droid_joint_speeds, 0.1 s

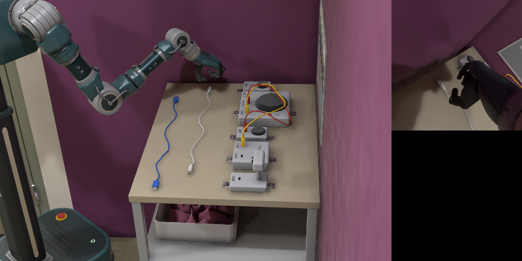R joints 21 12 13 95 -3 -80 15, 587 -355 853, 4 -2 -100, 87 -50 4, 15, tips 18 26 106, 18 68 107, 6 44 74, -10 40 66, -22 39 59. Torso joints 717. Base. Camera -860 -1865 1981, 56 63 -54, 72 -70 -6

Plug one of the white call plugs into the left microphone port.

[-0.03, -0.04, -0.01, -0.11, 0.00, 0.06, 0.13, 0.85, 0.000, 0.000, 0.000, 0.000, 0.000, 0.000, 0.000, 0.000, 0.000, 0.000, 0.000, 0.000, 0.000, 0.000, 0.000, 0.000, 0.000, 0.000, 0.00]
